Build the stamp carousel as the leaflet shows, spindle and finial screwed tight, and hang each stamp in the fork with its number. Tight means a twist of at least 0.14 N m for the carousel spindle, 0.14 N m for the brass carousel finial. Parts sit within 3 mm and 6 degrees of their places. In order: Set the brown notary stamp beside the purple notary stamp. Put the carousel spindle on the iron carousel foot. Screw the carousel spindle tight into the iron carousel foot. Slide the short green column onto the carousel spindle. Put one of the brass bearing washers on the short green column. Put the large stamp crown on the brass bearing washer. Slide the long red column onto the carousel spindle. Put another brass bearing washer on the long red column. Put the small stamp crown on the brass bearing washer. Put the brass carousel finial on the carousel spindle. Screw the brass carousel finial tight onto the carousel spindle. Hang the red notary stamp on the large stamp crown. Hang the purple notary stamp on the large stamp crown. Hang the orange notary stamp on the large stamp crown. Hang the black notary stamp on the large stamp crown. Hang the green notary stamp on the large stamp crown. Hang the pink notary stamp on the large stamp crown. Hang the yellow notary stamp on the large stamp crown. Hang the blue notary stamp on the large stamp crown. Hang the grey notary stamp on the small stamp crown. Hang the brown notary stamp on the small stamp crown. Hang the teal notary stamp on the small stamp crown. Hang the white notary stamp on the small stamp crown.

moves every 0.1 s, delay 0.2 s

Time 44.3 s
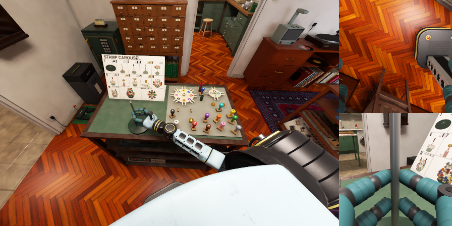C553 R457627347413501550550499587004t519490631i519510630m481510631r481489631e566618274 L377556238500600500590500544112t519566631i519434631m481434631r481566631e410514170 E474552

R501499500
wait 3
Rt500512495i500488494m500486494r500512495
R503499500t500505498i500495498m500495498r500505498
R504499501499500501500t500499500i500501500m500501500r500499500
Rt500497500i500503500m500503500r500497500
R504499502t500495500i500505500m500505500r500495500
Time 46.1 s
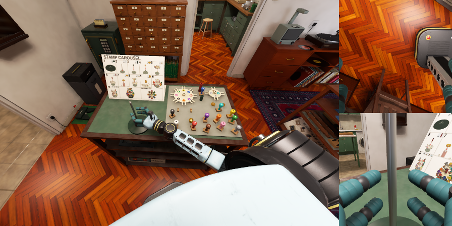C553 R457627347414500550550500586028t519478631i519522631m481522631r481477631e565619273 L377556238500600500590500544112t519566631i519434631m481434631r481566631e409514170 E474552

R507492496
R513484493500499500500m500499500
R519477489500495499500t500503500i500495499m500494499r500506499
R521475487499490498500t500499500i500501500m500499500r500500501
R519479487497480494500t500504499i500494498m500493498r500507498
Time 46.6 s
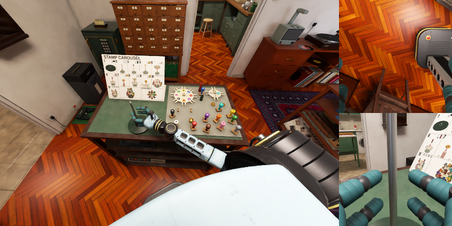C553 R459624346414500550550500586028t519478631i519522631m481522631r481477631e570617276 L377556238500600500590500544112t519566631i519434631m481434631r481566631e409514170 E474552

R514483489496470490500t500500501i500501501m500502501r500499501
R511486491497463487500
R510487491498460486500m500504501
R509487490499459485500t500499500
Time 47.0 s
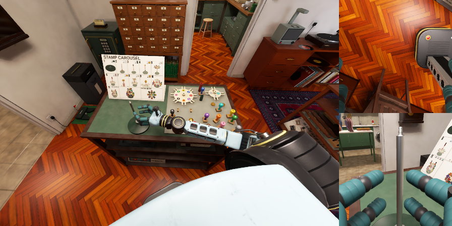C553 R464617341406506533533500594022t519480630i519519630m481517630r481481630e586603296 L377556238500600500590500544112t519566631i519434631m481434631r481566631e409514170 E474552

R509486488500459485500e485473535
R508486488502459485500e475477534
R508486487504458486500e466481533
R507486487506458486500e459482532
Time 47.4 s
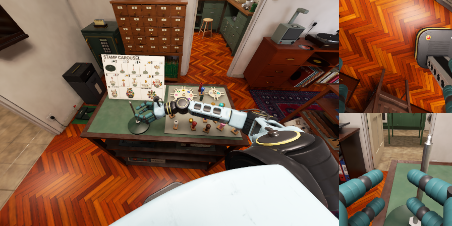C553 R466614337402521494493500600025t519479631i519521631m481521631r481479631e587591309 L377556238500600500590500544112t519566631i519434631m481434631r481566631e409514169 E474552

R506486486508458487500e453482530
R505487486509458488500e447481527
R504487486510458489500e443479523
R502487487512458490500e440477519
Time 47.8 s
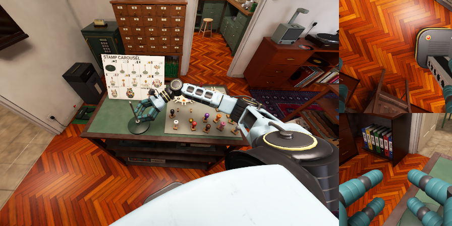C553 R469610332424539448443500582026t519479631i519521631m481521631r481479631e576585319 L377556238500600500590500544112t519566631i519434631m481434631r481566631e409514169 E474552

R501487488513458492500e439474515
R501487489514458494500
R500487489514459495500
R500487490515459497500e444470502
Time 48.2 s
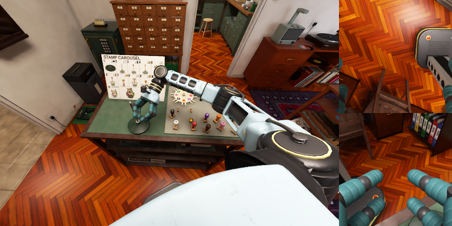C553 R471607327460554426412499547026t519479631i519521631m481521631r481479631e557578326 L377556237500600500590500544112t519566631i519434631m481434631r481566631e409514169 E474552

R499487491515458498500e448462499
R498487494515458500500e453456496
R497487496515459502500e456455494
R497488498514459504500e462455491
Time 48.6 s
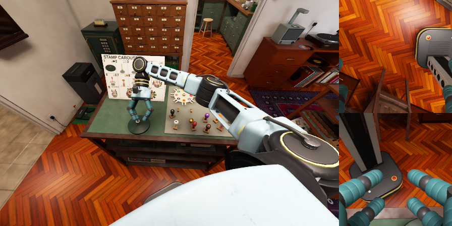C553 R472603324499567426400499501026t519479631i519521631m481521631r481479631e540568327 L377556237500600500590500544112t519566631i519434631m481434631r481566631e410514169 E474552

R496489500514459506500e469458489 Le499500501
R496489503513460507500e475463488
R495489505512460508500e480465487
R494489506511460510500e486470490
